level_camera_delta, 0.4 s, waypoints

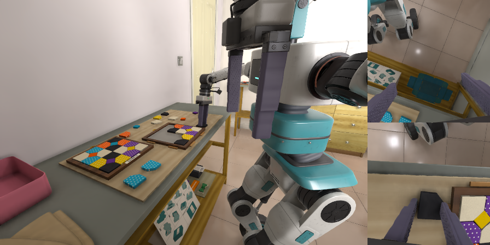R 101 352 934, -10 98 -15, -54 -18 -82, 46. L 110 99 294, 0 100 0, 3 0 -100, 128. Base. Camera 1180, -1 34 94, 100 4 0

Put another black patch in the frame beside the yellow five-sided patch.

R501504501500500500467 L500500500 B500500500
